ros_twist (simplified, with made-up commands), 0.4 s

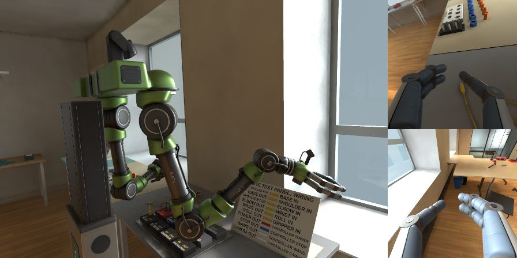R 467 -630 428, 15 -93 -34, -98 -19 8, 24, tips 0 -21 145, 12 20 146, -12 20 146. L 425 584 171, -22 80 -56, 94 2 -33, 24, tips 0 21 145, 12 -19 146, -12 -20 147. Base. Camera -310 -910 719, 61 78 -11, 79 -62 -5

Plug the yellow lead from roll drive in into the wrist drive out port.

right_twist: {linear: {x: 0.000, y: -0.004, z: -0.002}, angular: {x: 0.00, y: 0.00, z: 0.00}}
right_gripper: {position: 0.024}
right_thumb: {thumb_x: 0.000, thumb_y: 0.000, thumb_z: 0.000}
right_index: {index_x: 0.000, index_y: 0.000, index_z: 0.000}
right_middle: {middle_x: 0.000, middle_y: 0.000, middle_z: 0.000}
left_twist: {linear: {x: 0.014, y: 0.003, z: -0.157}, angular: {x: 0.00, y: 0.00, z: -0.02}}
left_gripper: {position: 0.024}
left_thumb: {thumb_x: 0.000, thumb_y: 0.000, thumb_z: 0.000}
left_index: {index_x: 0.000, index_y: 0.000, index_z: 0.000}
left_middle: {middle_x: 0.000, middle_y: 0.000, middle_z: 0.000}
cmd_vel: {linear: {x: 0.000, y: 0.000}, angular: {z: 0.000}}
